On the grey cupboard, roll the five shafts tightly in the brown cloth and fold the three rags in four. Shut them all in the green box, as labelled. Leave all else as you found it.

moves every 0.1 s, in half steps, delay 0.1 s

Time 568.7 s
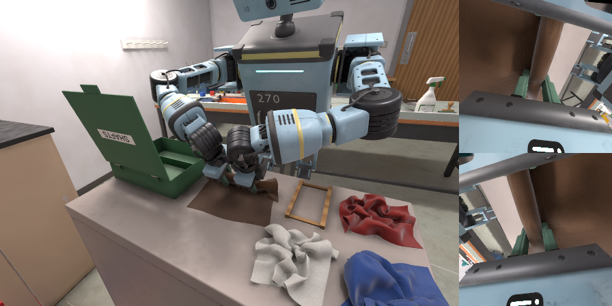C526 R493598403524586545460550424026e441524440 L517599391523587544541451577026e580534366

R499500502521500489500 L502496501523502486500
R499500502521500489500 L501498503522500488500
R500500500513500494500 L502498501513500494500
hold
hold
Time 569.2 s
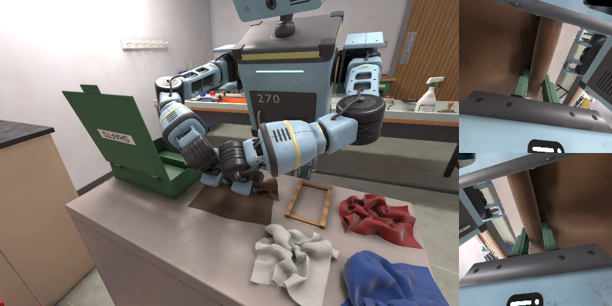C526 R494598403530576558465565433026e446529436 L517599391530576557536435567026e574538369

hold
hold
L498496496501500498510
L497494493501500498514
L495494492
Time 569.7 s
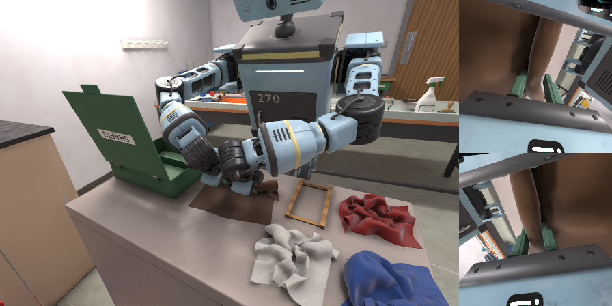C526 R494598403530576558464565433026e446529437 L517598390531576557535435567040e573538370

L495496490499500502506
L492488486497500505500e500484496
L492480483495496508506e509478489
L490476482495494508500
L489476484494494510503
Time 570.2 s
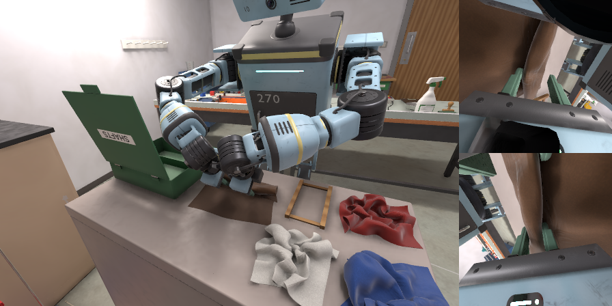C526 R494598403530576558464565433026e446529437 L515595387526579556537438570052e574535369

L492478495487496518500
L497480505477496526503
L498480511473496528500
L498480511474494526504
L496482510476494527500e547472482
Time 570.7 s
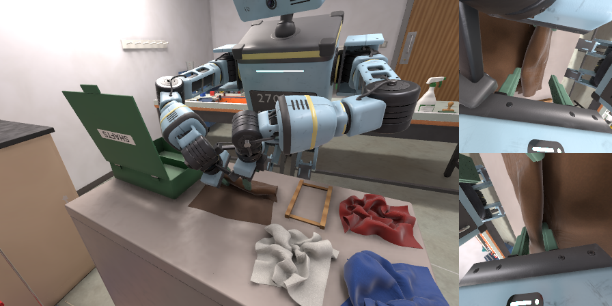C526 R494598403530576558464565433026e446529437 L513588387504592539544464582062e587528362

L496484510476496527500
L497490512478498524500
L496496514479500522504
L499500513480500520500
L499500513480500520500
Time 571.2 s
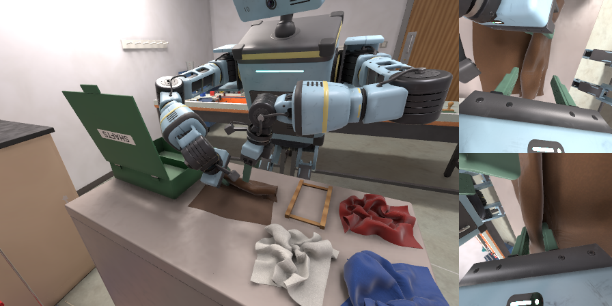C526 R494598403530576558464565433026e446529437 L512586390482597518548493588066e596524360

L498502515482500522500
L496502514482500522504
L496500514480500520500
L498502515481500519500
L499508513478500517500
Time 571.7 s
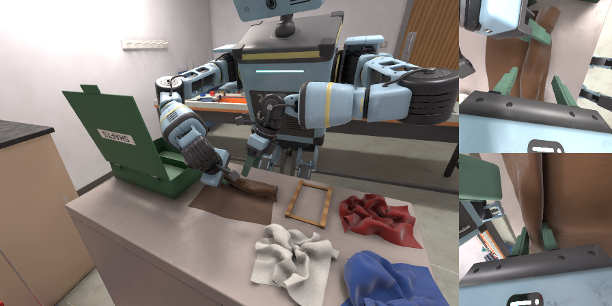C526 R494598403530576558464565433026e446529437 L511586394463593500547519586070e599525359

L499512509473500516500
L497512508472500515500e489514502
L497512508474500515503e486512503
L498508503485500509500
hold
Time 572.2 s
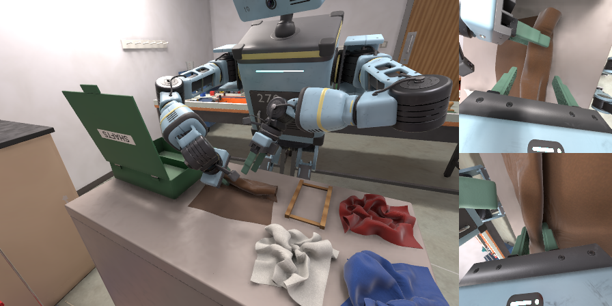C526 R494598403530576557464565433026e446529437 L511589397451585480543543579073e597528360

hold
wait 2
L494504501499500502506
L490510501499500502513
L490512501
L491512499
